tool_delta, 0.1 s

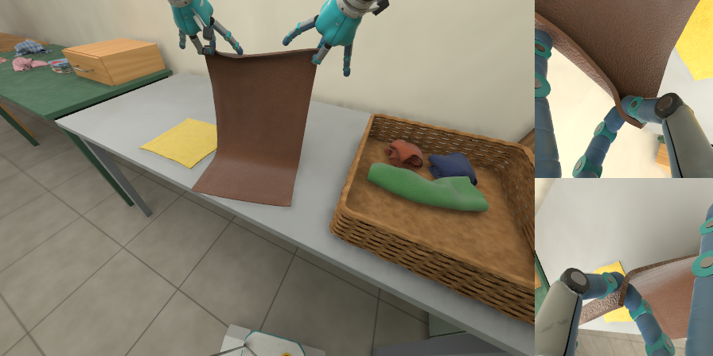R 112 121 508, -21 76 61, -34 53 -78, 0, tips 0 -8 120, 83 0 119, 0 2 117, -75 0 122. L -142 118 578, 16 80 58, -22 60 -77, 0, tips 0 6 120, 76 0 122, 0 -5 120, -84 0 118. Base. Head 13 46. Camera 433, 0 72 70, 100 0 0

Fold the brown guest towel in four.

R510496524503499499500t500518487i503500498m500480482r500500500 L500499527502500500500t500481486i501500499m500527477r500500500
